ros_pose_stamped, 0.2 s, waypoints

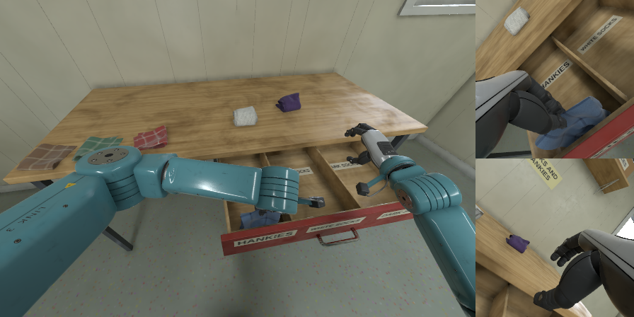R 609 -348 882, 71 0 -70, 70 0 71, 59, tips 15 10 124, 21 84 125, 4 84 125. L 453 -66 787, -12 -3 -99, -98 -17 12, 0, tips 14 -37 125, 21 -50 126, 6 -52 126. Base. Head 0 45. Camera 210 0 1227, 71 0 -71, 0 -100 0
right_pose: {position: {x: 0.6086, y: -0.3482, z: 0.8819}, orientation: {x: 0.652, y: 0.653, z: 0.272, w: 0.273}}
right_gripper: {position: 0.0594}
right_thumb: {thumb_x: 0.0148, thumb_y: 0.0097, thumb_z: 0.1244}
right_index: {index_x: 0.0213, index_y: 0.0843, index_z: 0.1254}
right_middle: {middle_x: 0.0039, middle_y: 0.0839, middle_z: 0.1250}
left_pose: {position: {x: 0.4526, y: -0.0663, z: 0.7865}, orientation: {x: 0.765, y: -0.641, z: -0.038, w: 0.049}}
left_gripper: {position: 0.0000}
left_thumb: {thumb_x: 0.0137, thumb_y: -0.0370, thumb_z: 0.1252}
left_index: {index_x: 0.0213, index_y: -0.0505, index_z: 0.1257}
left_middle: {middle_x: 0.0057, middle_y: -0.0519, middle_z: 0.1257}
base: {forward: 0.0000, left: 0.0000, turn_left: 0.000}
head: {pan: -0.002, tilt: 0.784}

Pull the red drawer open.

right_pose: {position: {x: 0.6087, y: -0.3483, z: 0.8817}, orientation: {x: 0.652, y: 0.653, z: 0.272, w: 0.273}}
right_gripper: {position: 0.0599}
right_thumb: {thumb_x: 0.0149, thumb_y: 0.0094, thumb_z: 0.1243}
right_index: {index_x: 0.0213, index_y: 0.0845, index_z: 0.1254}
right_middle: {middle_x: 0.0040, middle_y: 0.0849, middle_z: 0.1250}
left_pose: {position: {x: 0.4594, y: -0.0653, z: 0.7820}, orientation: {x: 0.765, y: -0.640, z: -0.045, w: 0.054}}
left_thumb: {thumb_x: 0.0203, thumb_y: -0.0786, thumb_z: 0.1024}
left_index: {index_x: 0.0177, index_y: -0.0241, index_z: 0.1114}
left_middle: {middle_x: 0.0049, middle_y: -0.0370, middle_z: 0.1173}
base: {forward: 0.0000, left: -0.0001, turn_left: 0.000}
